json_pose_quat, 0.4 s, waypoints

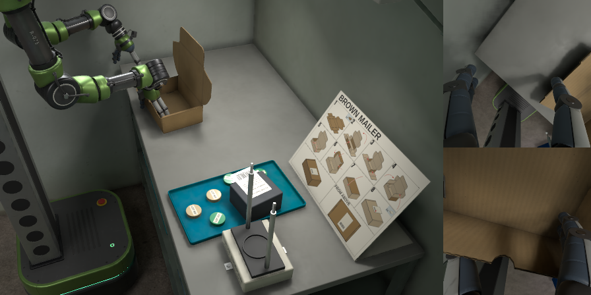R 427 -18 818, 10 6 -99, 44 -90 -1, 126, tips 0 -74 146, 12 75 147, -12 75 146. L 410 328 846, 8 13 -99, 60 -80 -6, 126, tips 0 69 149, 12 -74 147, -12 -74 146. Base. Camera 174 -1364 1814, 28 70 -66, 93 -37 0
{"right": {"position": [0.427, -0.018, 0.818], "rotation": [0.017, -0.972, -0.228, -0.056], "gripper": 0.126, "thumb": [0.000, -0.074, 0.146], "index": [0.012, 0.075, 0.147], "middle": [-0.012, 0.075, 0.146]}, "left": {"position": [0.410, 0.328, 0.846], "rotation": [0.051, -0.947, -0.313, -0.060], "gripper": 0.126, "thumb": [0.000, 0.069, 0.149], "index": [0.012, -0.074, 0.147], "middle": [-0.012, -0.074, 0.146]}, "base": [0.000, 0.000, 0.000]}

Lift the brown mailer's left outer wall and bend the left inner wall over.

{"right": {"position": [0.421, -0.019, 0.800], "rotation": [0.066, -0.970, -0.229, -0.042], "gripper": 0.117, "thumb": [0.000, -0.075, 0.146], "index": [0.012, 0.075, 0.146], "middle": [-0.012, 0.028, 0.153]}, "left": {"position": [0.415, 0.298, 0.875], "rotation": [-0.081, -0.947, -0.295, -0.098], "thumb": [0.000, 0.083, 0.142], "index": [0.012, -0.074, 0.146]}, "base": [0.000, 0.000, -0.001]}
